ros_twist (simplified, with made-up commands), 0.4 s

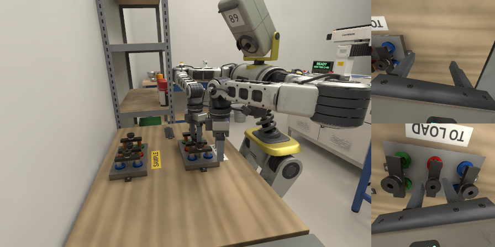R 328 23 86, 0 0 -100, -35 94 0, 42. L 300 254 132, 0 0 -100, 25 97 0, 80. Base. Camera 494 814 440, -14 -93 -33, -99 17 -4

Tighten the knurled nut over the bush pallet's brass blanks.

right_twist: {linear: {x: 0.000, y: 0.000, z: 0.000}, angular: {x: 0.00, y: 0.00, z: -1.94}}
right_gripper: {position: 0.007}
left_twist: {linear: {x: 0.000, y: 0.000, z: 0.000}, angular: {x: 0.00, y: 0.00, z: 0.00}}
left_gripper: {position: 0.080}
cmd_vel: {linear: {x: 0.000, y: 0.000}, angular: {z: 0.000}}
